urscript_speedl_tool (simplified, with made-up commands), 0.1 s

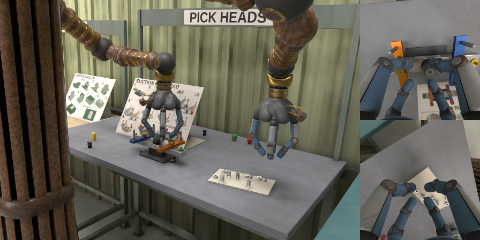R 306 369 996, 0 100 0, -94 0 35, 32, tips 0 -26 179, 27 0 179, 0 26 179, -26 0 179. L -59 402 1261, -2 100 0, -100 -2 -3, 56, tips 0 41 180, 35 0 179, 0 -35 178, -37 2 179. Base. Camera 507, 1 26 96, 100 -3 0

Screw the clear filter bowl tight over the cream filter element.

right: speedl(in_tool([-0.002, 0.004, -0.002, 0.00, 0.00, 0.00]), a=5)
right: rq_move(213)
right: set_thumb([0.000, 0.000, 0.000])
right: set_index([0.000, 0.000, 0.000])
right: set_middle([0.000, 0.000, 0.000])
right: set_ring([0.000, 0.000, 0.000])
left: speedl(in_tool([-0.032, 0.069, 0.001, 0.00, 0.00, 0.00]), a=5)
left: rq_move(188)
left: set_thumb([0.000, 0.000, 0.000])
left: set_index([0.000, 0.000, 0.000])
left: set_middle([0.000, 0.000, 0.000])
left: set_ring([0.000, 0.000, 0.000])
set_base([-0.002, -0.005, -0.01])
